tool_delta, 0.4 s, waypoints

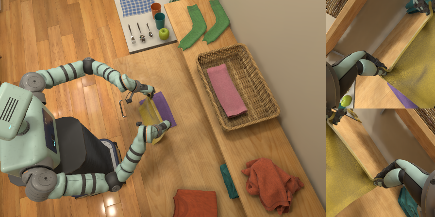R -27 1156 361, 8 100 6, 81 -10 58, 0, tips 13 32 105, 18 40 105, 7 44 107. L -110 1156 550, 10 99 2, -98 10 -20, 0, tips 13 -37 105, 20 -46 107, 4 -43 106. Base. Camera 2130, -3 93 38, 100 4 0

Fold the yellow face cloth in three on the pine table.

R495513515503499501500t503529486i497483491m498488493 L496487515497499499500t502472487i496519490m501509494 B500500500
